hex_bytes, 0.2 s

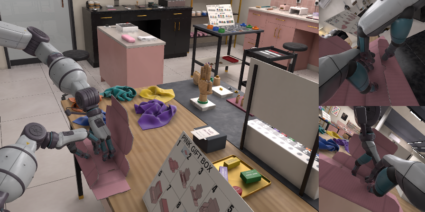R -269 730 1032, 43 88 21, 79 -48 40, 21, tips 22 39 153, 30 81 155, 6 79 154. L -233 771 1089, 2 100 2, -67 0 75, 50, tips 22 -23 153, 30 -93 154, 6 -94 154. Base. Camera 794, 1 44 90, 100 -3 0

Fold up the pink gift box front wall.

7FB7CF7AD8AE8187B8D578037E37FE8008008007FD80D7FF8008008008008008008FB800800800800800800800800800800800800
